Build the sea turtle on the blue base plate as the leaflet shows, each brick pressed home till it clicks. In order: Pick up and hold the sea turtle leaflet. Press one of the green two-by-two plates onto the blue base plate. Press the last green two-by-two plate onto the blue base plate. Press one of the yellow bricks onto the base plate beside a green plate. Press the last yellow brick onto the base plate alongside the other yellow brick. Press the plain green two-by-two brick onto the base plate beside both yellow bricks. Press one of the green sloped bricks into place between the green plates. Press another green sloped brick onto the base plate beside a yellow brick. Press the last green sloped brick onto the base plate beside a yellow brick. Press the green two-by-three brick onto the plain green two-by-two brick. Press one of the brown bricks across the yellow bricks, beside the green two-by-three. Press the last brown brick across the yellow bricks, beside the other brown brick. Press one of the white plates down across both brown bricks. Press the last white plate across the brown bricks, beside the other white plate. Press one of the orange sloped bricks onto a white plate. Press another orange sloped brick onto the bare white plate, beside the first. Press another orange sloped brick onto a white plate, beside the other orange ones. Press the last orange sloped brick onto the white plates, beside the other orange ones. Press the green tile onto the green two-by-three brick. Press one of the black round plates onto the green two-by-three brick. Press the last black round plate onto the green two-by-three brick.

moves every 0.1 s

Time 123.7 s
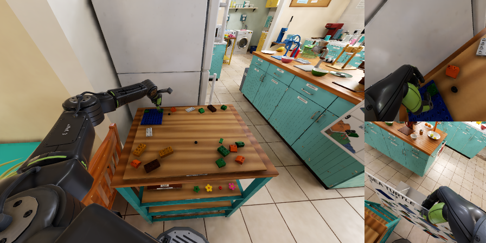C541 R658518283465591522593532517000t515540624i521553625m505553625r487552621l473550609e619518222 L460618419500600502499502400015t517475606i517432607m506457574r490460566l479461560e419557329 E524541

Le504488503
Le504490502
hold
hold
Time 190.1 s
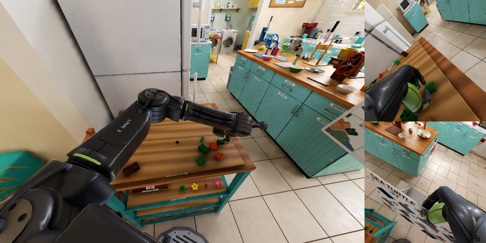C541 R658518283465591522593532517000t515541624i519554625m505554625r487551621l473551609e618518223 L548620350500600500506500400004t518467606i518439608m507456574r490460566l478461559e474554331 E524541

L498511500e502504499
Rm500498499r501498499 L498506500
hold
hold
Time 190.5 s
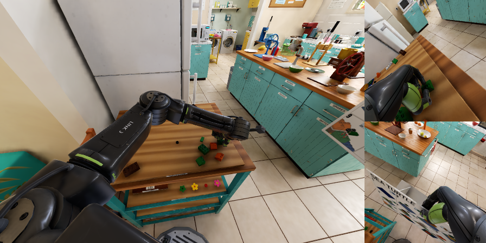C541 R657519283465591522593532517000t515541624i519554625m504554625r488551621l473551609e618518222 L548623350500600500506500400004t518467606i518439608m507456574r490460566l478461559e474556331 E524541

hold
Lt500495500i500505500
hold
Li501505500
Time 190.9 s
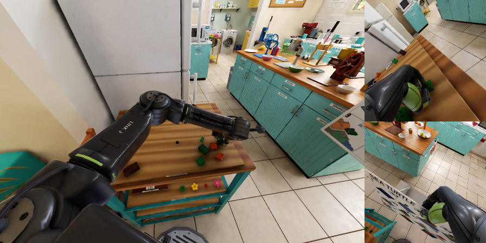C541 R657519283465591522593532517000t515541624i519554625m504554625r488551621l473551609e618518222 L548623351500600500506500400000t518464606i518442608m507456574r490460566l478461559e474556331 E524541

Li501505500
Li501505500
Lt500502499i500501499
L499499499t500498498i500503498m500500498r500499498l501500499
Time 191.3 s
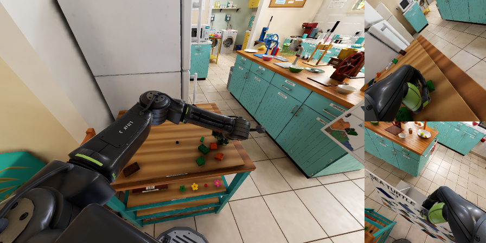C541 R657519283465591522593532517000t515541624i519554625m504554625r488551621l473551609e618518222 L548623351500600500506500400000t518463606i519447608m507456574r490460566l478461559e474556331 E524541

Lt500498499m500500497r500500497l501500497
Lm500500497r500500497
Lm500500497r500500497
Lm500500497l500499498
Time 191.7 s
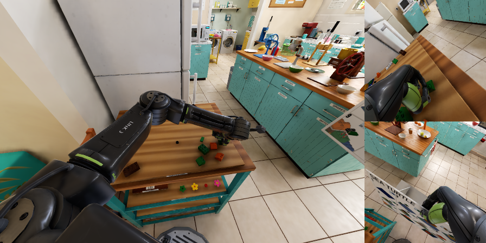C541 R657519283465591522593532517000t515541624i519554625m504554625r488551621l473551609e618518222 L548623350500600500507500400000t518463606i519447608m507456571r490460563l479461556e474556331 E524541

L499500499r500499498
hold
L499501499
hold
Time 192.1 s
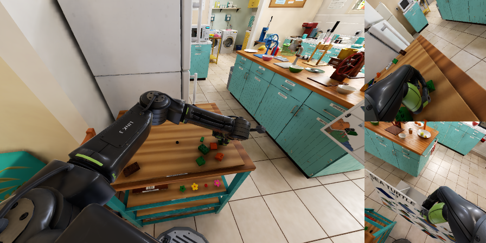C541 R657519283465591522593532517000t515541624i519554625m504554625r488551621l473551609e618518222 L548623351500600500507500400000t518463606i519447608m507456569r491459561l479460555e474556331 E524541

Lt500497499i500503499m500500499r499499499l500500499
Li501504498m500500498r499499498
Lm500500497l500499498
Lt501496498i501505498m500500497r500499498
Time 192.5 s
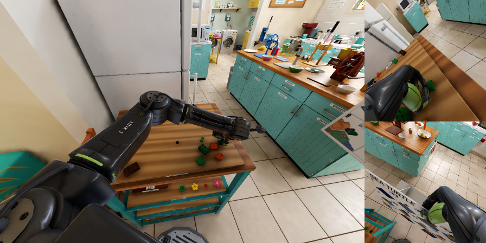C541 R658519283465591522593532517000t515541624i519554625m504554625r488551621l473551609e618518223 L548623351500600500507500400000t518463606i519447608m507456567r490458559l478459554e474556331 E524541

L496496501r500499498l500499498
L492487502t500496498m500499498r500499498
L481482508500499499500t500497499
L465486516t500496499e467489509
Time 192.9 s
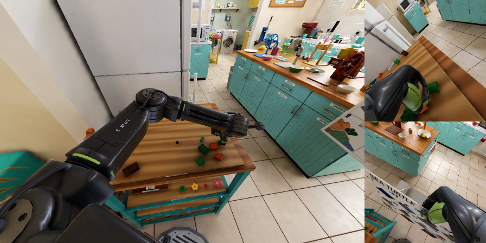C541 R657519283465591522593532517000t515541624i519554625m504554625r488551621l473551609e618518222 L545619352500600500507500400000t518461605i520450607m507455564r490457557l478458552e470554332 E524541

Re500500501 L454491522500498500500i500503498r500500499e459491509
L451494523m500500499l500500499e458493506
Rt501517493i500486494r500498499 L452497522500499500500i501504498e457498504
L453495523500499500500r500499499e456496501
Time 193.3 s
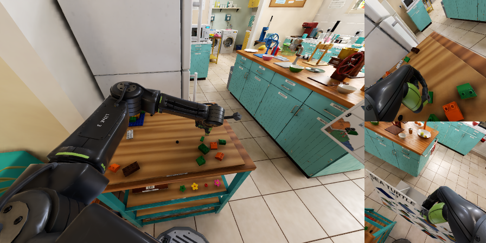C541 R658518283465591522593532517000t515541624i519554625m504554625r488551621l473551609e618518222 L525617362501600500509500400000t518461606i519450607m507455563r490457556l478458551e451551335 E524541

L453496523500498500500t500498499i500502499e457495498
Re499501501 L452498522m500500502r500500501l501501502e459499496
L452494523500499500500t500499499i500501499m500501503r500501503l501501503e459499494
L452496523500499500500m500501504e462497492
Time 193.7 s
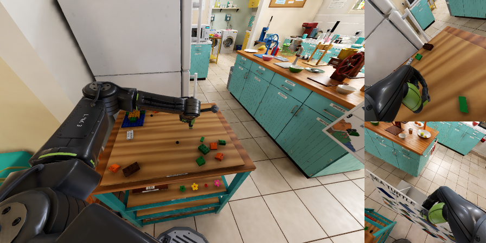C541 R658519283465591522593532517000t515540624i519554625m504554625r487551621l473551609e618518222 L505615372501600500511500401000t518461606i519449607m507456564r490457557l478459552e432550333 E524541

L452498523500498500500r500501502
L453496523r500501502l501500501
L452496523m499500501
L452496523500499500500
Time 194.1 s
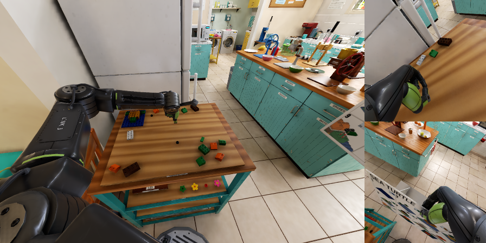C541 R658519283465591522593532517000t515540624i519554625m504554625r487551621l473551609e619518222 L485615383501600500513500401000t518461605i519449607m507456567r490459560l479459554e417550328 E524541

L452496523500498500500m500500501e474498487
L452496523
L453496523501498500500l500500501
L452497522
